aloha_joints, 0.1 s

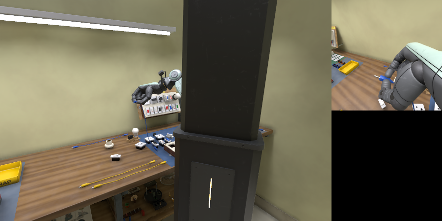R joints -55 0 131 45 -86 17, 147 455 329, -64 32 -70, 36 93 9, 0, tips 23 42 128, 25 66 131, 8 54 76, -14 52 68. Torso joints 766. Base. Camera -680 -47 551, 90 36 -26, 37 -93 0
[-0.967, -0.006, 2.280, 0.781, -1.509, 0.291, 0.00, 0.023, 0.042, 0.128, 0.025, 0.066, 0.131, 0.008, 0.054, 0.076, -0.014, 0.052, 0.068, 0.766, 0.000, 0.000, 0.000]

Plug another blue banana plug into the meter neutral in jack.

[-0.794, 0.076, 2.268, 0.983, -1.657, 0.245, 0.00, 0.024, 0.049, 0.125, 0.026, 0.059, 0.128, 0.008, 0.054, 0.076, -0.014, 0.052, 0.068, 0.766, 0.000, 0.000, 0.000]
